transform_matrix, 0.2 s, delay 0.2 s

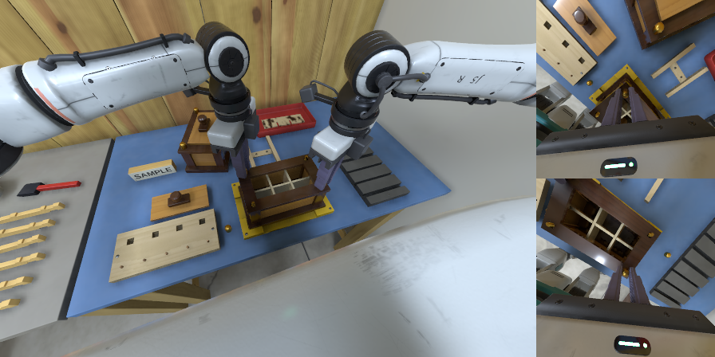R 335 -234 981, 0 0 -100, 40 -92 0, 17. L 434 -57 981, 0 0 -100, 83 -55 0, 17. Base. Head -19 54. Camera 139 -24 1340, 56 -19 -81, -32 -95 0
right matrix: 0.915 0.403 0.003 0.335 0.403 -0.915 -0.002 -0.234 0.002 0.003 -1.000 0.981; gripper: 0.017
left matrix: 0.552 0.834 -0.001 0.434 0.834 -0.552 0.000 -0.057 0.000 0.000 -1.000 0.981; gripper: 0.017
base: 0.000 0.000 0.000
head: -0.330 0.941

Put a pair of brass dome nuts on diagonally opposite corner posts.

right matrix: 0.863 -0.506 0.005 0.335 -0.506 -0.863 -0.001 -0.235 0.004 -0.002 -1.000 0.980; gripper: 0.000
left matrix: 0.999 0.039 0.001 0.434 0.039 -0.999 -0.002 -0.057 0.000 0.002 -1.000 0.981; gripper: 0.000
